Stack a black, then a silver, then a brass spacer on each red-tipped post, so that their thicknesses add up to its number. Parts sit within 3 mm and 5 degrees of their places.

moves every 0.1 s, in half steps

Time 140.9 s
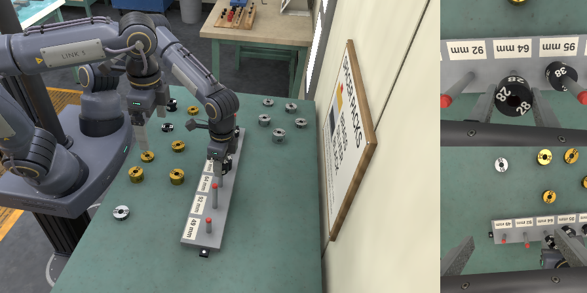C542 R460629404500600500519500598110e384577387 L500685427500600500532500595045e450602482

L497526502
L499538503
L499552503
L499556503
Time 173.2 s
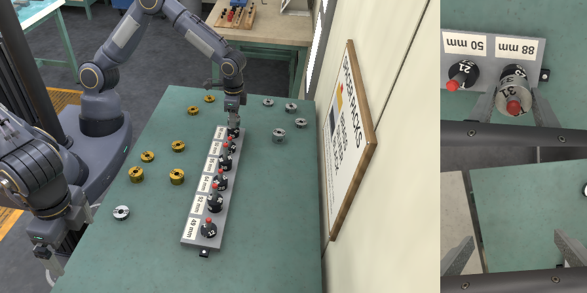C542 R424658347500600500519500598110e363576390 L513691489505600499520500598046e449593521

L498528501
L498516501499500498518
L498506501
hold
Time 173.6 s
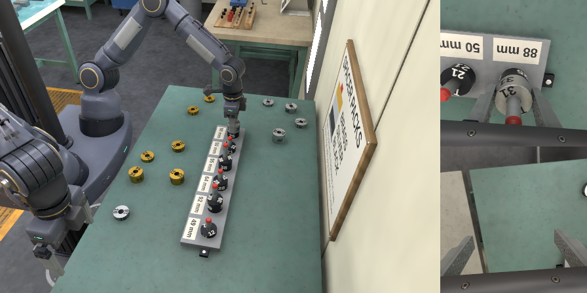C542 R424658347500600500519500598110e363576390 L513695489506600499520500598054e451594520

hold
hold
hold
L498478501
L499454503
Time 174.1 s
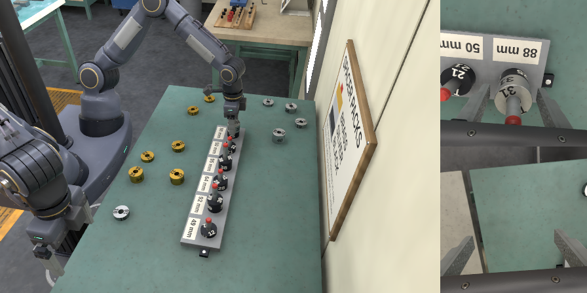C542 R424658347500600500519500598110e363576389 L513694489505600499520500598064e451594521

L500422504
L503404510
L515410526
L529434546501498497500
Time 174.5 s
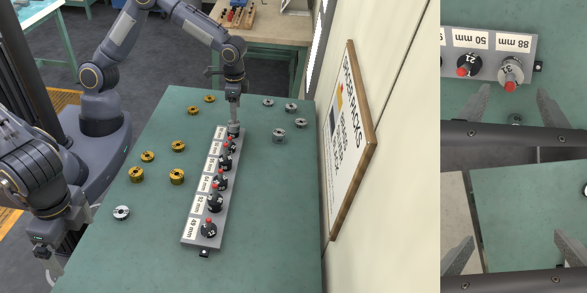C542 R424658347500600500519500598110e363576390 L514679490506600499520500598064e445589523

L545468569500496496500
L555498581499496494500
L563522591499496494500
L562534589499496491500
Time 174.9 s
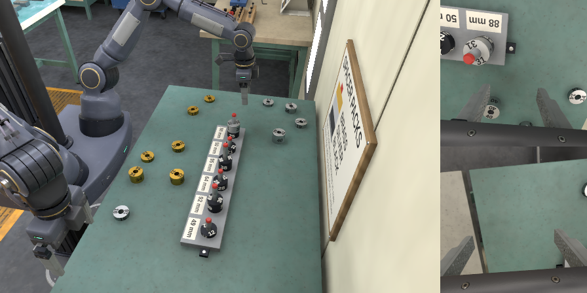C542 R424658347500600500519500598110e363576389 L526675507510600498517500599064e448593528

L560542590499494491500
L559544588499494491500
L560548590499494491500
L561548587499496491500
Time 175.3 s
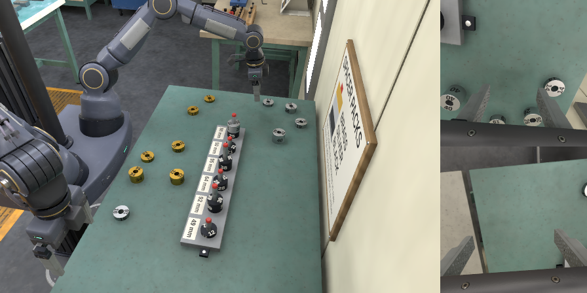C542 R424658347500600500519500598110e363576390 L539684525515599498513500599064e455602533

L559548584499496491500
L555546581499496494500
L546540570499496494500
L536530553
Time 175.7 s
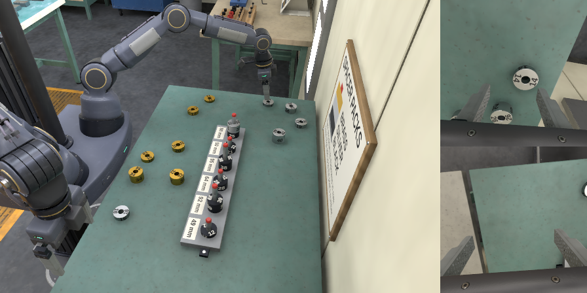C542 R424658347500600500519500598110e363576390 L550694542519598498510500599064e463615539

L519514528
hold
hold
hold
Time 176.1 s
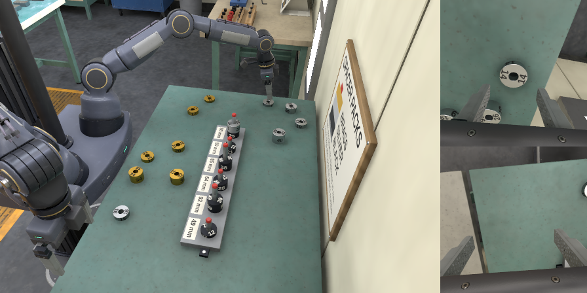C542 R424658347500600500519500598110e363576390 L553696546520598498510500599064e465619540

hold
hold
L499498498
L498498497
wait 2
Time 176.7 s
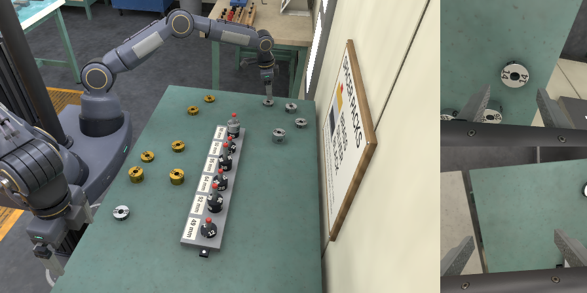C542 R424658347500600500519500598110e363576390 L553696545520598498510500599064e465619539

hold
L498528501
L498556501500500500492
L498560501
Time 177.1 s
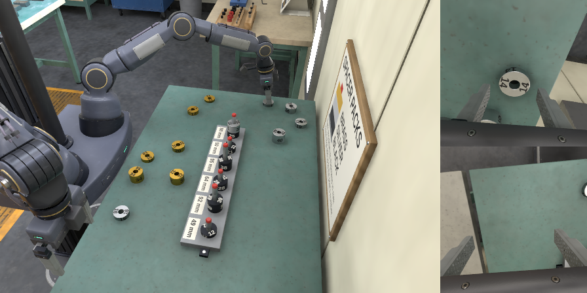C542 R424658347500600500519500598110e363576390 L553703545520598498510500599064e466621540

L498542501
L498520501
L497506499
hold
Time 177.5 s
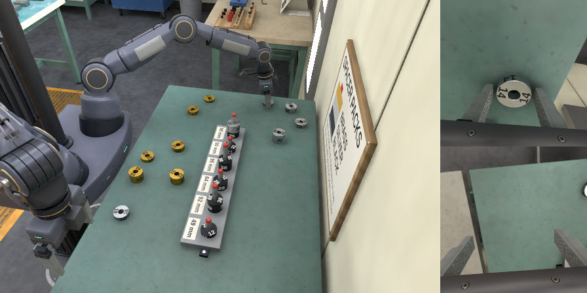C542 R424658347500600500519500598110e363576390 L553708545520598498510500599056e467624540

L497498499500500500469
hold
hold
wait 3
L497478499
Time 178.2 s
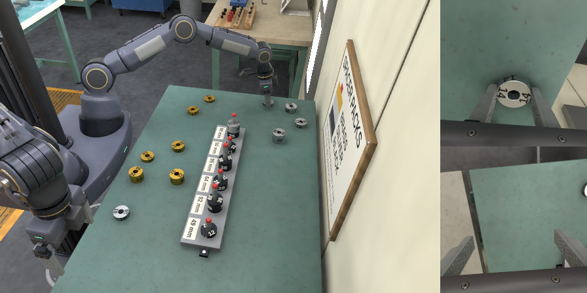C542 R424658347500600500519500598110e363576390 L553708545520598498510500599044e467624540

L495456496
L491428484
L483412471
L472410452502502499500
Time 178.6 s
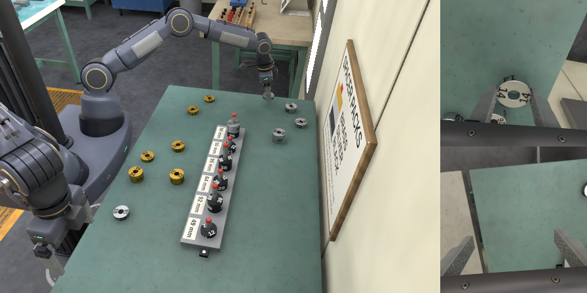C542 R424658347500600500519500598110e363576390 L551695542520598498510500599044e464616538

L461418437e460430487
L454436425500504500500e460436484
L450446416498506501500
L448460408498506501500
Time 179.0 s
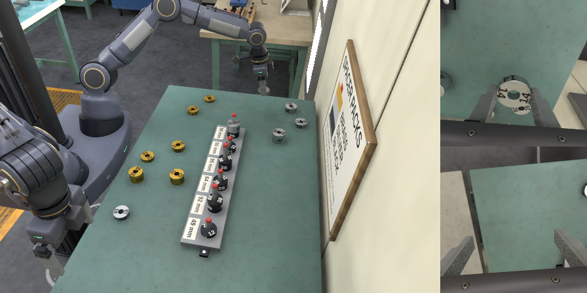C542 R424658347500600500519500598110e363576389 L544683530521598498512500599044e455602535

L445470407500504500500
L445476407500506500500
L444478405500506500500
L444478405498506501500
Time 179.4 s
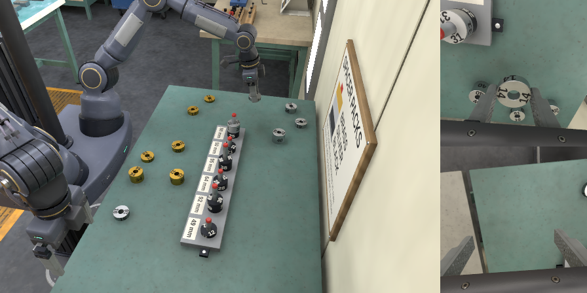C542 R424658347500600500519500598110e363576389 L532676508521598497517499599044e448593529

L443478403498506501500
L443480403500506500500
L444486405500506500500
L445494407500506500500
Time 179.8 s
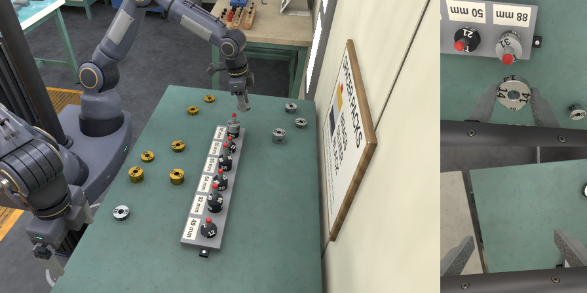C542 R424658347500600500519500598110e363576389 L521673488521598496521499598044e442587523

L445504407
L450524416498504501500
L459540431
L473552458
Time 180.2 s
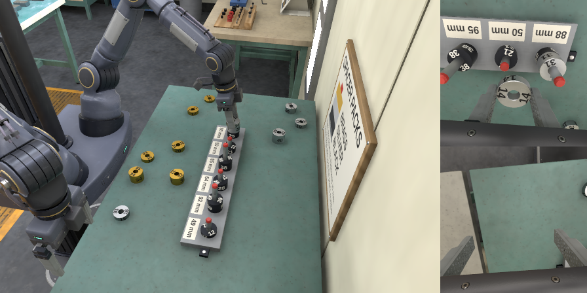C542 R424658347500600500519500598110e363576389 L511678471520598495523500597044e442586515

L486550480500502500500
L495532496
hold
hold
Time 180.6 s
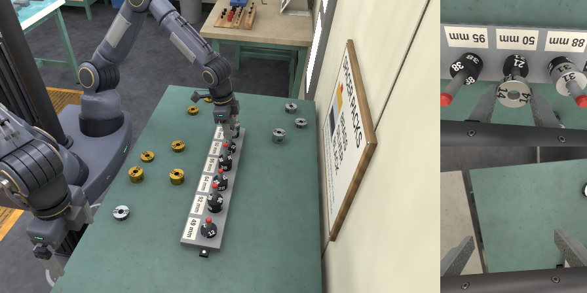C542 R424658347500600500519500598110e363576389 L509685468520598495524500597044e444588513

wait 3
L499498503
L499498505
hold
hold
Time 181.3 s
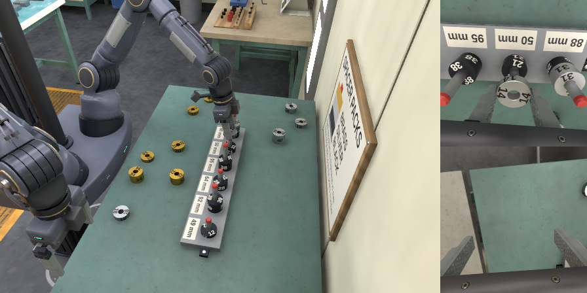C542 R424658347500600500519500598110e363576389 L509685468520598495524500597044e444588513

hold
L498506501
L498516501
L498522501
